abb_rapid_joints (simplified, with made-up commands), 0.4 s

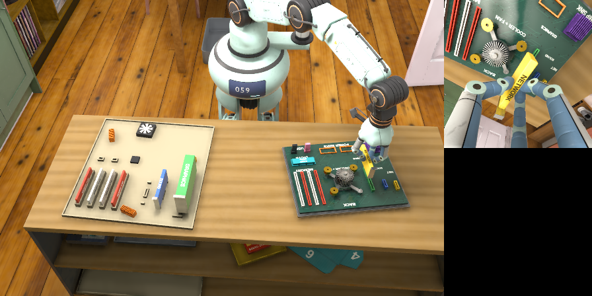R joints -35 56 47 -3 73 -64, 559 383 147, 0 0 -100, -17 99 0, 4, tips 0 -14 145, 4 7 144, -5 7 143. Torso joints 320. Base. Camera 1473 60 1176, -67 -9 -74, -8 100 -4
MoveAbsJ [-34.6,56.4,47.4,-2.6,73.0,-64.3], v10, fine, tool0;
g_MoveTo 4.5;
Set_thumb [0.0,-14.3,144.7];
Set_index [4.4,6.7,144.1];
Set_middle [-4.9,6.8,143.2];
Set_torso [319.9];
Set_base [0.0,0.0,0.0];

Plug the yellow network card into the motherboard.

MoveAbsJ [-34.6,56.5,47.2,-2.6,73.1,-64.3], v150, fine, tool0;
g_MoveTo 50.1;
Set_thumb [0.0,24.0,113.3];
Set_index [-33.1,-19.2,93.3];
Set_middle [31.9,-19.1,95.4];
Set_base [1.0,56.5,-0.1];
